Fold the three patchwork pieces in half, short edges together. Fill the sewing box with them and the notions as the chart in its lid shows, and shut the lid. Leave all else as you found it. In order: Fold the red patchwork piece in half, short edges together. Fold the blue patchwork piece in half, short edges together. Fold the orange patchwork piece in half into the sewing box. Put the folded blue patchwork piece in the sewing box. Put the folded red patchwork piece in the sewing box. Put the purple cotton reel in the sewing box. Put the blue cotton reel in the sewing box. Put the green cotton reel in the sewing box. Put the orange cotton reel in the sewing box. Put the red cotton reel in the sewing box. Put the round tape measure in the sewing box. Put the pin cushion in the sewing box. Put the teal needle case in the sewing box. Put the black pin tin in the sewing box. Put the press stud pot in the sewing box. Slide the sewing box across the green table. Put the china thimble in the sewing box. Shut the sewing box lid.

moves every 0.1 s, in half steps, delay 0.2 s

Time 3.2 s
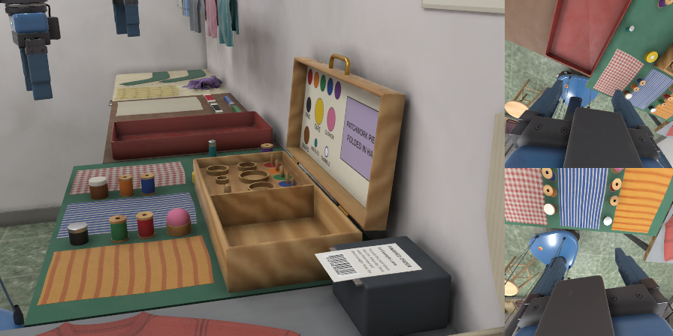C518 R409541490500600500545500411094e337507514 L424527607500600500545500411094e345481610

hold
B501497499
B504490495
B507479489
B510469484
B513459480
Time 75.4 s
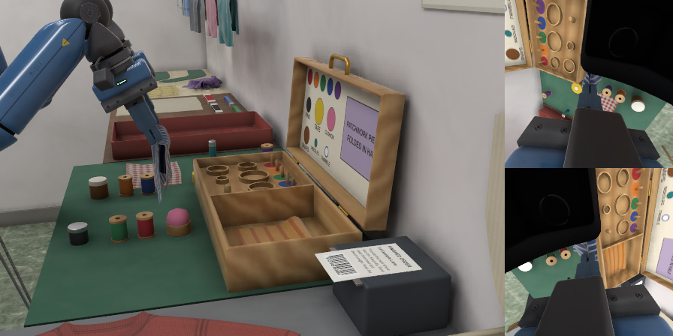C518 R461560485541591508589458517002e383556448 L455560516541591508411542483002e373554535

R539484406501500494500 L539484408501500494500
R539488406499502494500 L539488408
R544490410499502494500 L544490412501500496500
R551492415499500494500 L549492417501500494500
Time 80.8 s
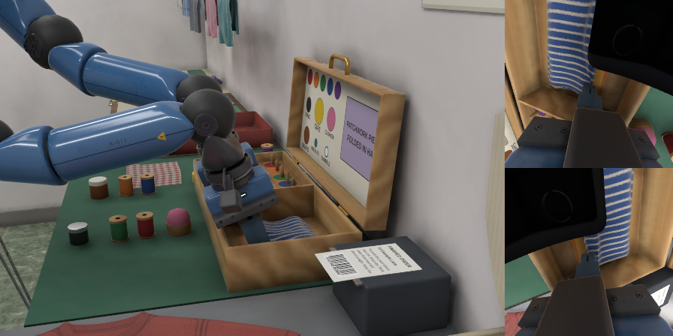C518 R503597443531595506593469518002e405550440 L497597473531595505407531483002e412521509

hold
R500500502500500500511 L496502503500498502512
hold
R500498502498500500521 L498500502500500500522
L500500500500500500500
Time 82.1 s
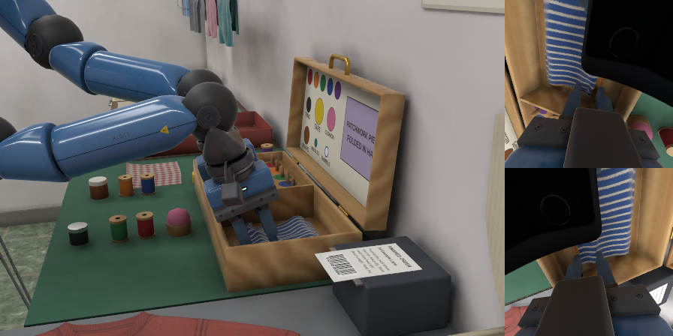C518 R502594443528596505594472518028e407549440 L496593473528596505406528482030e412522510

R479418497497500509500 L479418497499500508500
R483444497499500506500 L483444497499500506500
R492476499 L492476499
hold
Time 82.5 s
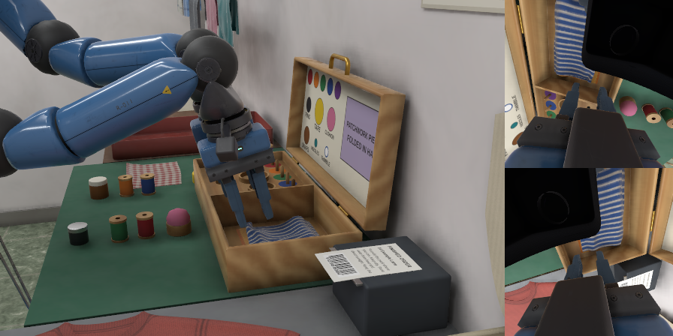C518 R498577442522598504596478518036e411548440 L493577473522598503404522482036e411524510

hold
hold
hold
R466498526 L466500526
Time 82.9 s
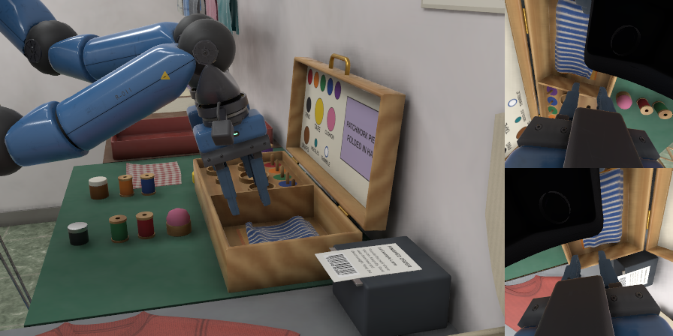C518 R498576442521598504596479518035e411548440 L492576473521598504404521482036e411523510

R434498552500500500497 L434500552500500500497
R422498566 L420500566
R424498569 L422498570
R431500570 L429500575
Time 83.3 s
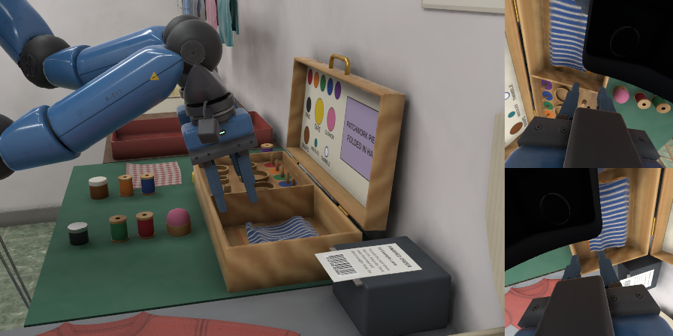C518 R489576449521598504596479518035e402552443 L483576479521598503404521482036e401536517

R437502573 L438502575
R442504579 L442504579
R447504582 L445506584
R449506584500500502500 L448506588
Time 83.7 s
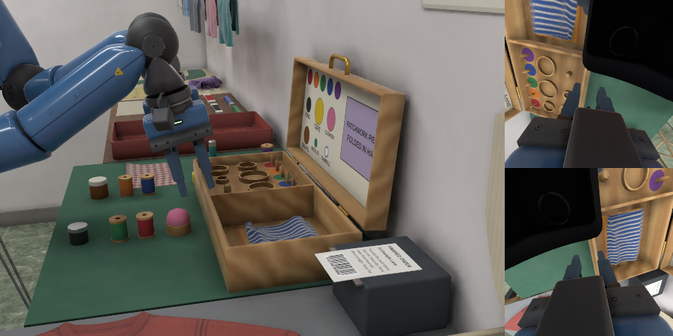C518 R474576465521598504596479518032e391555446 L468576496521598503404521482033e387547528

R449506585 L448508588
R451510585 L452510587500498502500
R456512586 L456512586
R458512586500500502500 L456512588500500502500
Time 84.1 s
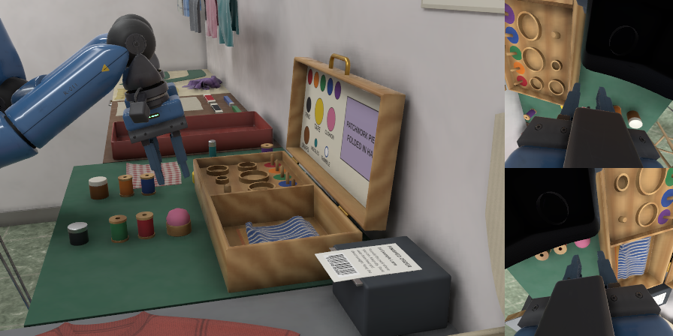C518 R462577484521598503596479518032e386555449 L457577515521598503404521482033e375554538

R458510586 L456512588
R458510588 L456512588500500502500
R456512588501500504500 L456512588
R456512588 L456512588503500504500
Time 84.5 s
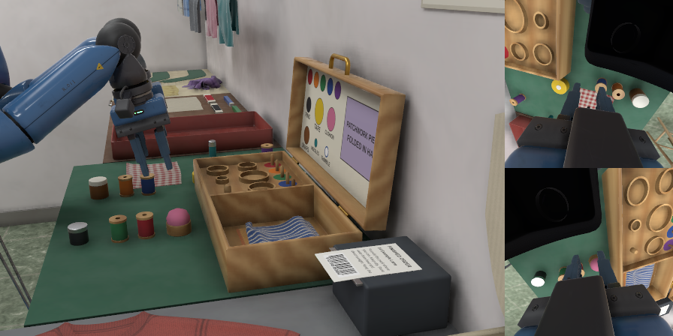C518 R453580503520598503596480518032e386555454 L447580534520598503404520482033e363557544

R458510588 L458510588
R460510588503498504500 L458510588501500504500
R460512588501498506500 L458512588
R458516586499500506500 L458518588501500506500
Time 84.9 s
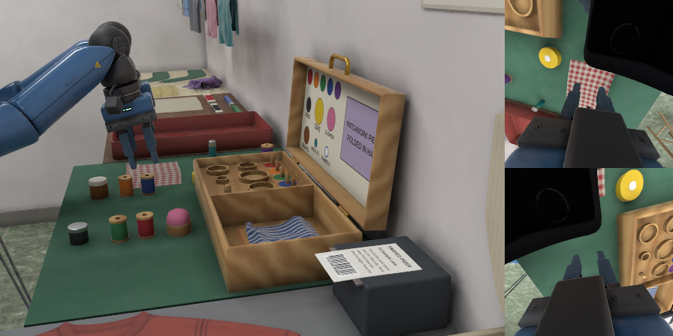C518 R443583523518598503597482518032e387553463 L437582554518598503403518482033e353557546

R455524581499500508500 L457526582499500508500
R458538564500500514500 L458540564498498514500
R464546542499500516500 L464548542499498518500
R481530519498500512500 L481532519500500512500
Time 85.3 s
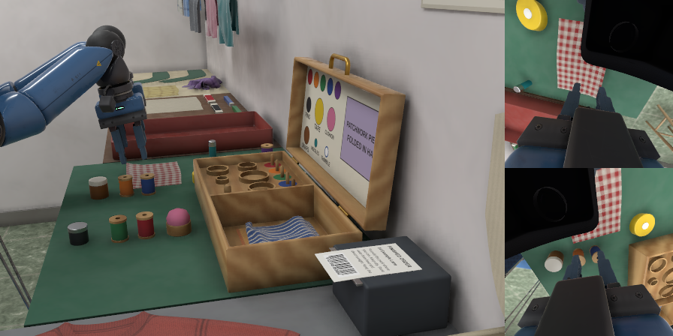C518 R434588541512599502597487519032e388549473 L428587572513599502403513482033e350558546

R495508505
L500500500500500502500
L500498500
hold
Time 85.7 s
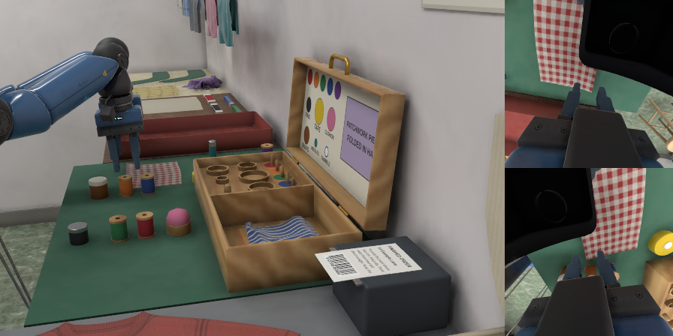C518 R430593545505600500598495519032e389548475 L424593576506600501402506481033e350558546

R500502500500500500493 L498502500500500500493
R498514498501500504500 L496514499501500504500
R494526499499500508491 L492524499499500508491
R496528499499500508500 L494526499499500506500
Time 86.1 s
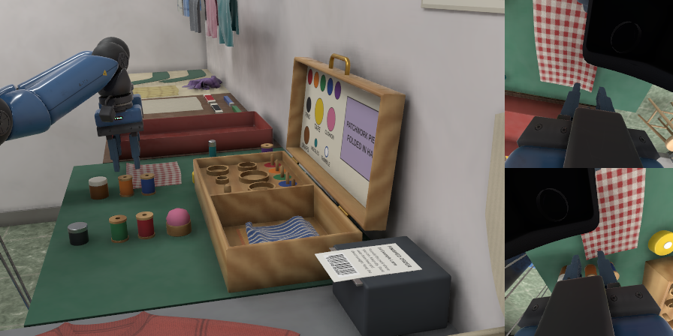C518 R430593545505600501598495519032e389548475 L424593576505600501402505481033e350558546

R498524498 L496524501499500504500
R498520500 L498522500
R498520500 L500520500
R500516500 L500516498
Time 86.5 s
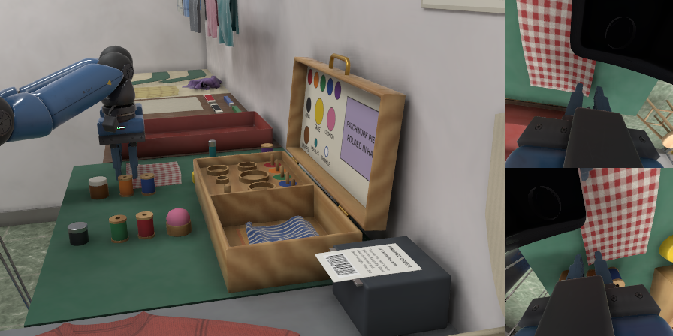C518 R429599544500600500598500519023e390548475 L423599576500600500402500481024e350558546

R500512500 L500512498
R500508500 L500508500
R500502500
L500500500
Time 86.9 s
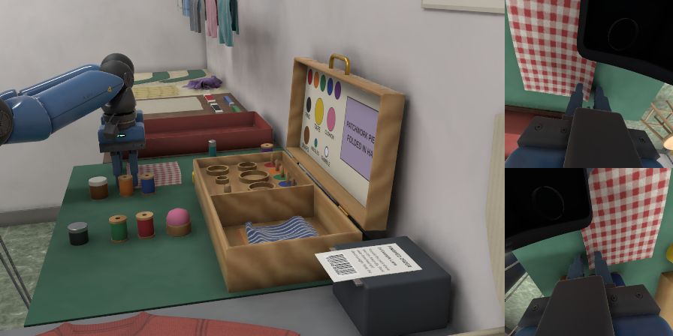C518 R429602545500600500598499519023e389548475 L423602576500600500402500481024e350557546

R500502500498500500496 L500500500500500500497
hold
R500502500500500502492 L500500500500500500492
hold
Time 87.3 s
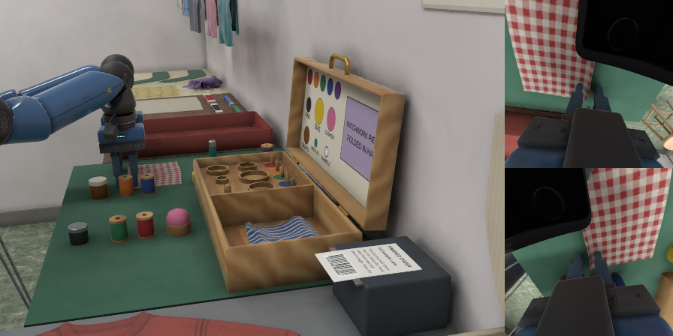C518 R429602545501600500598499519023e390548475 L423602576500600500402500481024e350558546

R502502500500500500496 L502500502500500500496
L504500501
R504502499500500500494 L504500501500500500494
R506502499500500500494 L504500501500500500494
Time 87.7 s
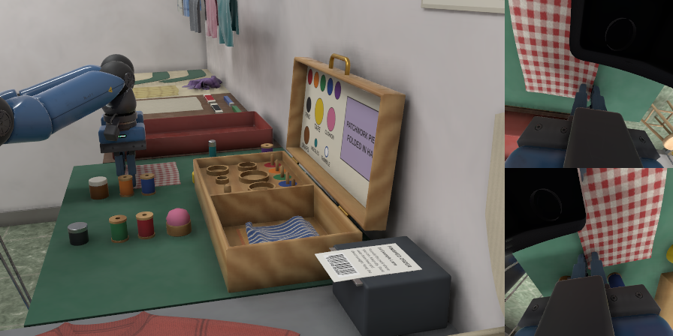C518 R429602545500600500598500519012e390548475 L423602576500600500402500481012e350558546

R506502501 L506504501
R508502501 L508506501
R508502501 L508506501
R506502501 L504506501500500500495
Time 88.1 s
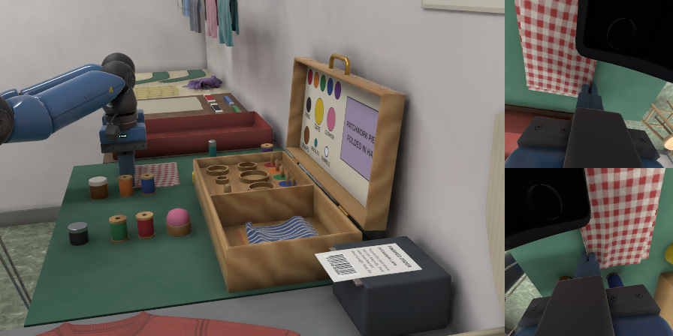C518 R430602545500600500598500519002e390548476 L424602576501600500402501481003e351557547

L502502502500500500500
L502502502
hold
hold
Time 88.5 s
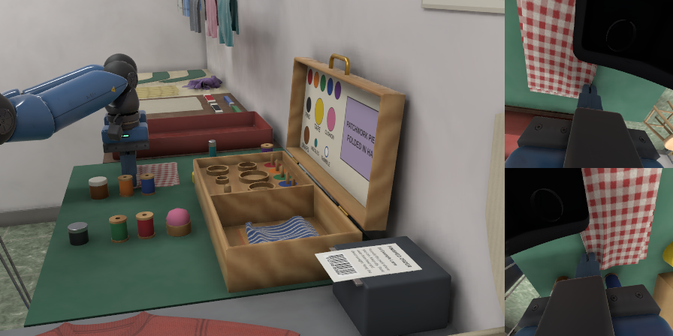C518 R431602545500600500598500519002e391547476 L425602576500600500402500481002e352557547

R502500500 L502500502
R502498500 L502498502
R502496500 L502496502
R500494500500500500495 L500494500
R498492498 L498492500
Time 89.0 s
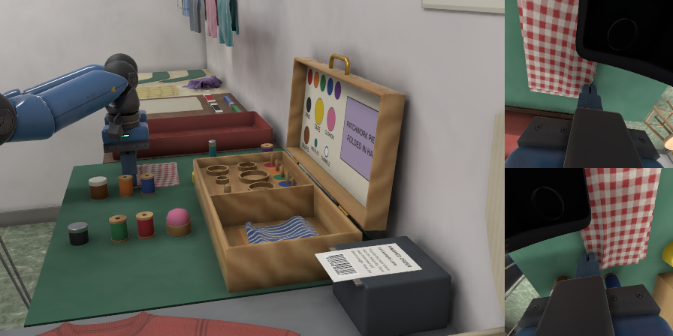C518 R431602545500600500598500519002e391547476 L425602576500600500402500481002e352558547

R498488498 L498488500
R500482500500500498500 L500482500502500498500
R502476500499500496500 L502476500501500496500
R504470499501500492500 L502470502501500492500
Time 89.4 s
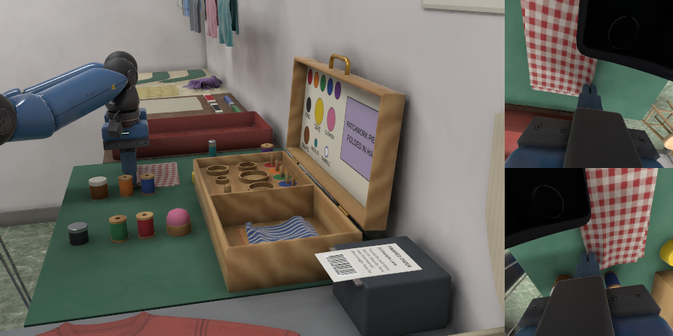C518 R431600545501600500598499519002e391547476 L425600576501600500402501481002e352557547

R506464501502500489500 L504464501502500489500
R510458500502500488500 L511458502502500488500
R516452501502500486500 L517452503504500485500
R525446506503500483500 L525444506503500483500
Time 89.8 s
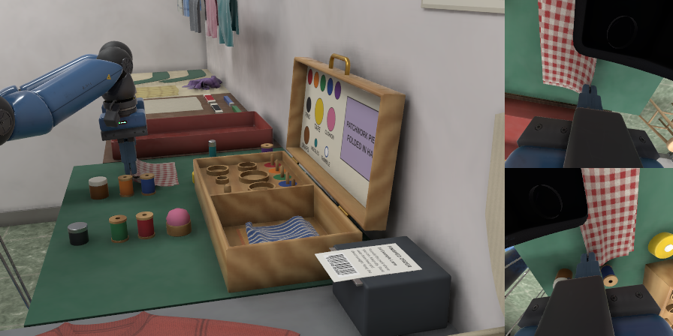C518 R432593545507600502598493519002e389548475 L426593576507600501402507481002e351558546

R534440507503500481500 L534440507503500481500
R537440506503500479500 L538440508505500481500
R537442506503500479500 L536442508505500481500
R538442508503500479500 L538442508505500479500
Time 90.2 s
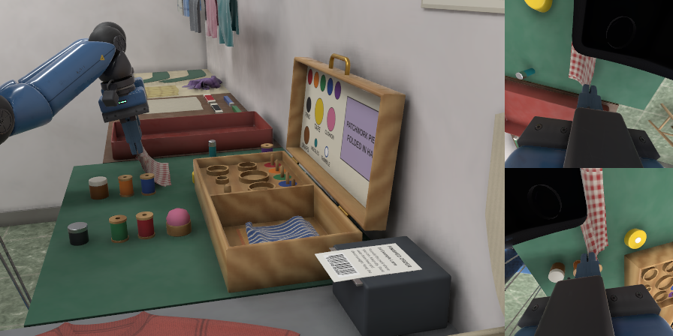C518 R438580546520598504596480518002e390547477 L432580577521598504404521482002e354557548

R540440508503500479500 L540442508503500479500
R542440507503500479500 L542440507503500479500
R542444507503500481500 L540444510505500481500
R527466504502500488500 L527466506
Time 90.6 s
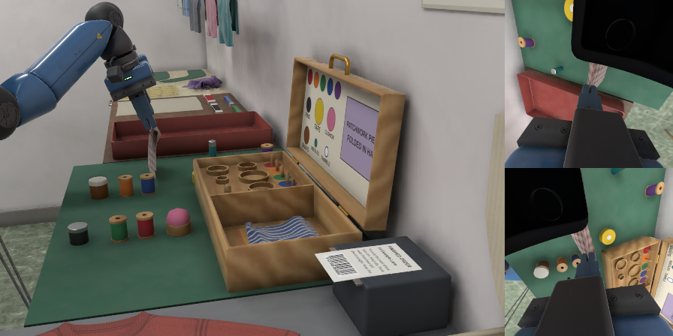C518 R447568548535594507592465518002e392545480 L441567579535593506408536483002e360557550

hold
L500500500500500498500
hold
hold
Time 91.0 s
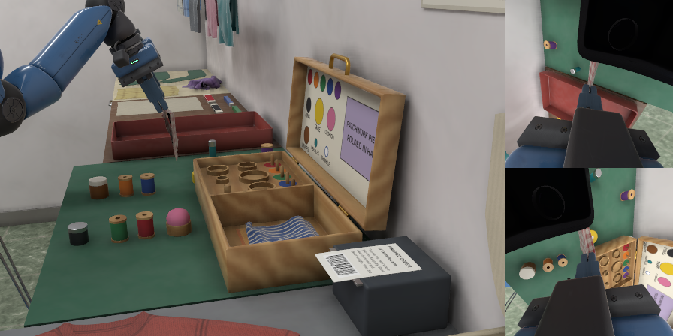C518 R452562549541591508589458517002e393544482 L446562580541591508411542483002e362557551

R500500500
hold
hold
hold
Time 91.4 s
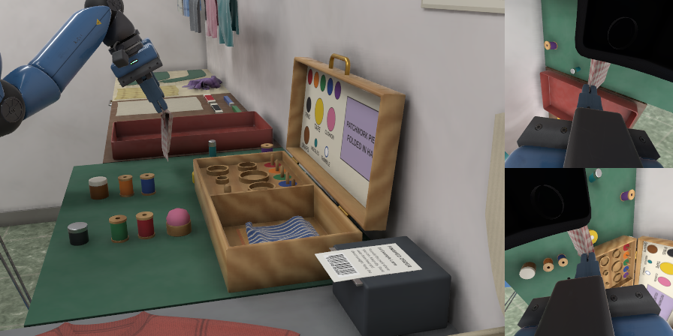C518 R451562549541591508589458517002e393544482 L445562580542590508411543483002e362557551

hold
hold
hold
hold
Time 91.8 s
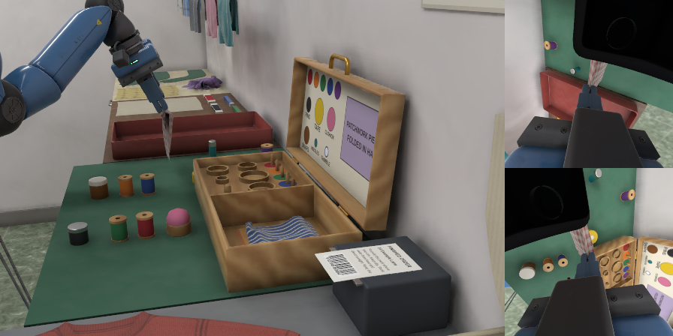C518 R451562549541591508589458517002e393544482 L445562580542591508411543483002e362557551

hold
hold
hold
hold
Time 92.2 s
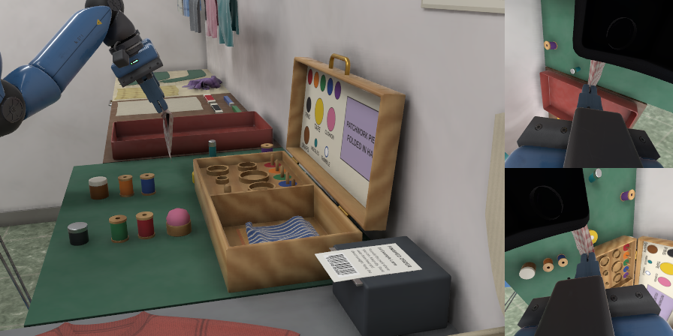C518 R452562549541591508589458517002e393544482 L445562580542591508411542483002e362557551

hold
hold
hold
hold
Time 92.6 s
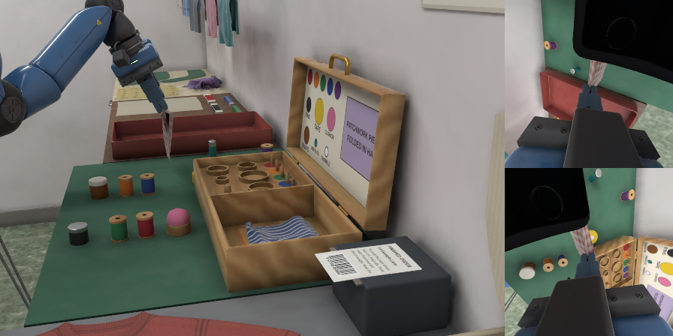C518 R451562549541591508589458517002e393544482 L445562580542591508411543483002e362557551

R514486477501500496500 L514486477502500498500
R531472452501500492500 L531472452501500494500
R536474437501500494500 L537470439501500494500
R533478432501500496500 L534478434501500494500
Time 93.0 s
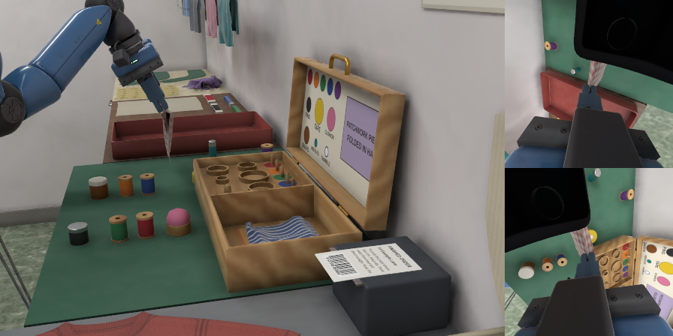C518 R454560546543590509588456517002e393545479 L447560577543590508412544483002e364556551

R528486424501502496500 L528486426
R525492419499502496500 L525490419
R524496411 L522494411500500498500
R524496403 L523496405
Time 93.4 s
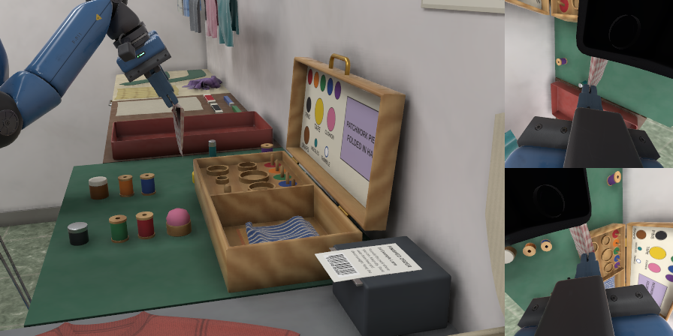C518 R461556530546588510587453516002e393549470 L455555561546588509413547484002e368556548

R524496401 L522496401500500498500
R522498401 L522498401
R522498401498500498500 L522498403
R522498401 L522498403
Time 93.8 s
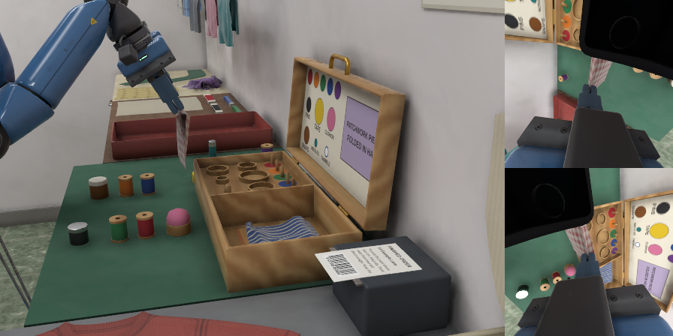C518 R466555509547588510586452516002e392553459 L459554540547588509414548483002e372555542

R522498403 L522498403
R524498403 L524498403
R526496402500502498500 L526498402500500498500
R528498402 L526498402
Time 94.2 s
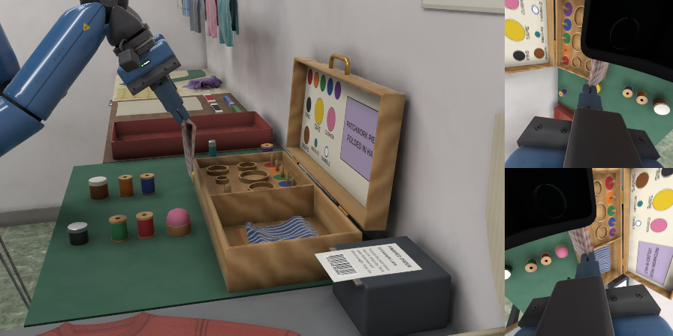C518 R471554488547588509586452517002e390555451 L465554519547588509414548483002e379552534

R531498404 L529498404
R533498405 L533498405
R537498407 L538500409500500498500
R542498410499500496500 L542500412
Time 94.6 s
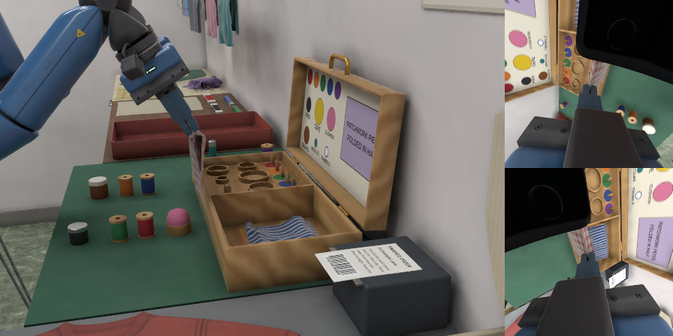C518 R477554466548587509586451516002e391555445 L471554497548587509414549483002e387546523

R549498419 L550498421502500498500
R558498432499502496500 L560498433
R575498453499502494500 L578502455499500496500
R591502475499502494500 L591504477499502494500
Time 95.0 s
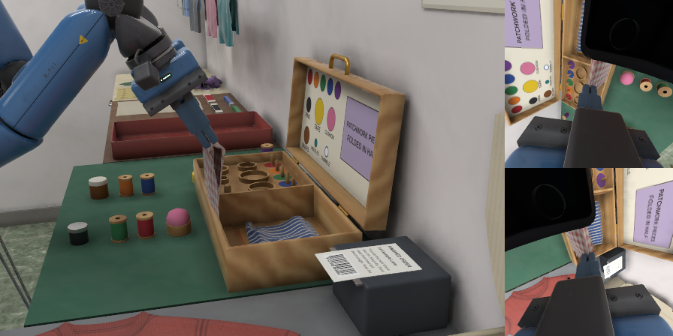C518 R487554447549587510585450516002e398553440 L481553478549587510415550484002e396538513

R590504495499500494500 L593504497501502494500
R584506508501500494500 L587506510501500494500
R575512514501500494500 L576514516501500494500
R567518515501500494500 L570520517499500494500
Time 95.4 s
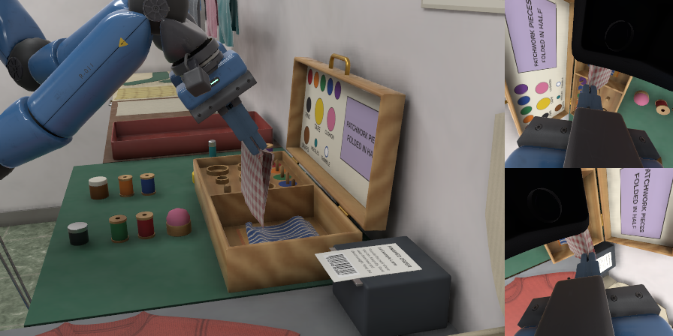C518 R506555443552585510583447516002e410548439 L500554474552585510416553484002e407527509

R559526514 L563526516499500494500
R555532513499502496500 L559532514501500496500
R551536512499502494500 L551540514501500496500
R542538511 L543540513
